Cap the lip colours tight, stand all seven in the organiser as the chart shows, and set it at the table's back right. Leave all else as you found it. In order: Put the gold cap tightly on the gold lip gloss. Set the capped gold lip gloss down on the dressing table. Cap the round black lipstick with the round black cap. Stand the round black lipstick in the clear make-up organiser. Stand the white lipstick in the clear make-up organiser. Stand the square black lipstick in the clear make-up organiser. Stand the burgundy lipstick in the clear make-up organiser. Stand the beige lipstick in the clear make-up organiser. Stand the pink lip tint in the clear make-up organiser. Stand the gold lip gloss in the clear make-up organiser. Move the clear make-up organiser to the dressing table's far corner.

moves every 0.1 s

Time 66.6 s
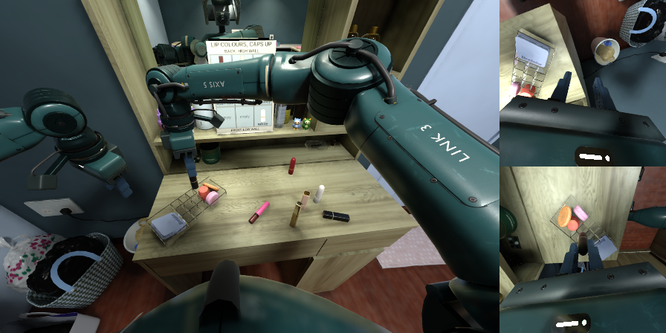C542 R461579334499600494533494406018e528518310 L416582320489599511408485537042e371544259 E493541

R484520503505498500500e487507495 L479508489492503492500e491488479
R497513502e496506500 L490504495496502496500
R500505501 L496501498
hold
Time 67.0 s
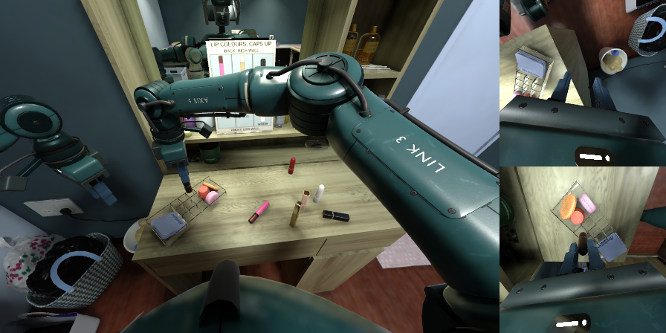C542 R454585335500600500536500407018e524521309 L408585316500600500409500542042e369542253 E493541

hold
hold
hold
R499507502
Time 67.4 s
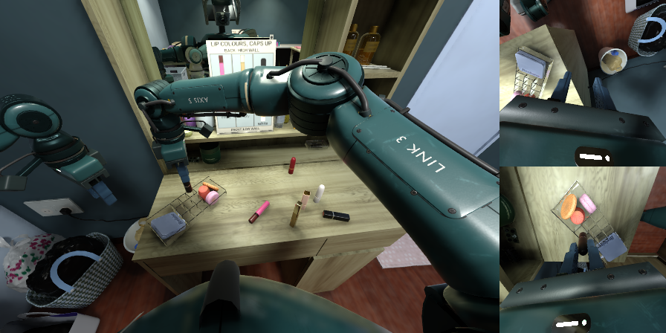C542 R454585335500600500536500407018e524521309 L408585316500600500409500541042e369542253 E493541

R499515504
R499520504500501499500
R500520502
R500520500500500500500
